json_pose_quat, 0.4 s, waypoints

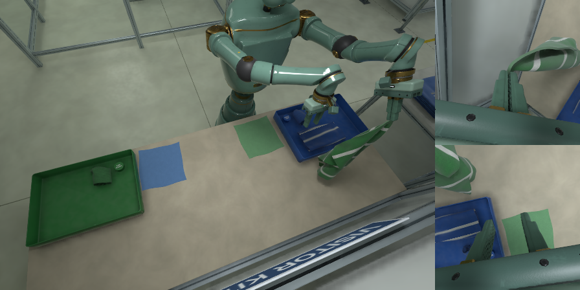R 581 2 412, 26 0 -97, 1 -100 0, 40. L 715 158 567, 67 0 -75, -75 0 -67, 2. Base. Camera 880 -554 1094, -42 18 -89, 33 94 4
{"right": {"position": [0.581, 0.002, 0.412], "rotation": [0.001, 0.992, 0.005, 0.129], "gripper": 0.040}, "left": {"position": [0.715, 0.158, 0.567], "rotation": [0.252, -0.660, 0.661, -0.252], "gripper": 0.002}, "base": [0.000, 0.000, 0.000]}

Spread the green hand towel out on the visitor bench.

{"right": {"position": [0.581, 0.000, 0.412], "rotation": [0.000, 0.992, 0.005, 0.129]}, "left": {"position": [0.715, 0.157, 0.568], "rotation": [0.253, -0.661, 0.661, -0.252], "gripper": 0.000}, "base": [0.000, -0.110, 0.001]}
